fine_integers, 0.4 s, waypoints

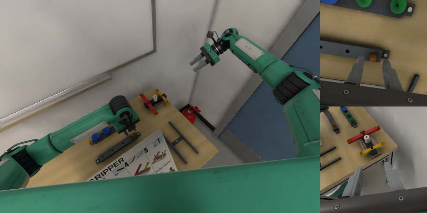R 727 -251 229, -11 76 -64, 99 15 1, 40. L 457 110 77, 0 0 -100, 53 -85 0, 34. Base. Camera 128 -8 743, 57 -6 -82, -10 -99 0
72720,-25087,22926,-15517,-18058,-7343,3978,45674,10958,7678,30202,8604,-47,3388,0,0,0

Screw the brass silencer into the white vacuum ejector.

72730,-25104,22908,-15520,-18059,-7339,3978,45040,10553,3490,30204,8596,-42,3388,-3,-3,-5
